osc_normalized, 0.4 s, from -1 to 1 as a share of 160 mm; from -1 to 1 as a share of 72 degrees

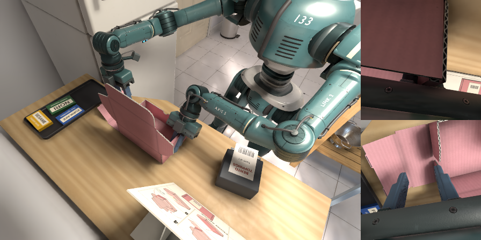R 577 -217 104, -4 12 -99, -34 93 12, 43. L 510 28 25, 55 20 -81, -34 94 1, 10. Base. Camera 728 333 647, -39 -50 -78, -83 56 6

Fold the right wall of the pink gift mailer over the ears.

[0.180, -0.521, -0.141, -0.049, -0.015, 0.000, 0.99, 0.000, 0.000, 0.000, 0.000, 0.000, 0.000, 0.84, 0.000, 0.000, 0.000]
